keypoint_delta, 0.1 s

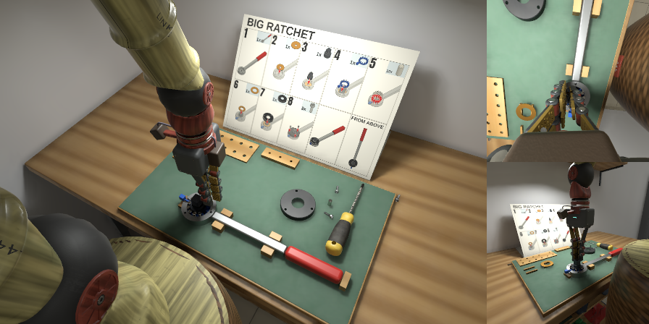R -107 585 422, 0 100 0, -36 0 -93, 6. Camera 654, -4 75 66, 100 6 0

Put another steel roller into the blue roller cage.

R499503500498501495501501503
